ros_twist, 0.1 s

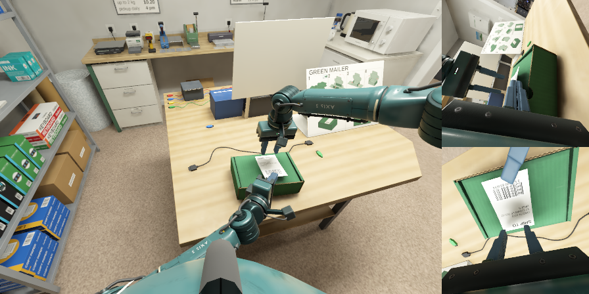R 581 -171 111, 10 1 -99, -11 99 0, 36. L 479 -168 89, 83 -54 -16, -21 -4 -98, 0. Base. Head 0 43. Camera 112 0 563, 73 0 -68, 0 -100 0

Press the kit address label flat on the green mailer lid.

right_twist: {linear: {x: -0.005, y: 0.003, z: -0.100}, angular: {x: 0.00, y: 0.00, z: 0.00}}
right_gripper: {position: 0.036}
left_twist: {linear: {x: -0.005, y: 0.000, z: -0.001}, angular: {x: 0.08, y: -0.01, z: 0.00}}
left_gripper: {position: 0.012}
cmd_vel: {linear: {x: 0.000, y: 0.000}, angular: {z: 0.00}}
head: {pan: 0.00, tilt: 0.00}
